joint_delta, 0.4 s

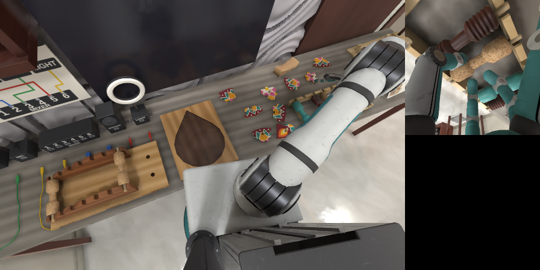R joints 54 59 64 -2 54 25, 465 -574 102, 1 -7 -100, 20 -98 7, 35, tips 0 -26 147, 112 -37 130, 16 21 147, -15 21 147, -113 -37 129. Torso joints 679. Base. Camera 3 173 844, 43 -7 -90, -16 -99 0

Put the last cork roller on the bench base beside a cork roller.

R513577388501530486501t500500500i501500499m500500500r500500500l500500500
